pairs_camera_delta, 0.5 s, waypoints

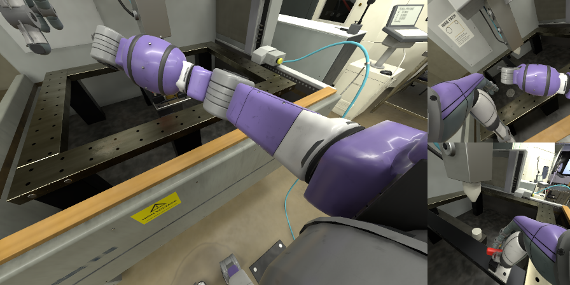R -235 -218 553, -32 34 89, 70 -54 46, 5, tips 15 35 123, 24 53 125, 4 56 124, -10 44 55. L -207 -138 173, 0 65 76, 53 65 -55, 96, tips 15 12 123, 21 -106 124, 4 -106 125, -13 -107 122. Camera 1367, 0 -65 -76

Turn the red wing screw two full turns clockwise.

R: position x=-3 y=-7 z=-12 rotation rx=+0.0 ry=+10.4 rz=+12.4 grip=+3 thumb thumb_x=+0 thumb_y=-1 thumb_z=+0 index index_x=+0 index_y=+1 index_z=+0 middle middle_x=+0 middle_y=+1 middle_z=+0 ring ring_x=+0 ring_y=+0 ring_z=+0 | L: position x=-1 y=+0 z=+0 rotation rx=+0.0 ry=+0.0 rz=+0.0
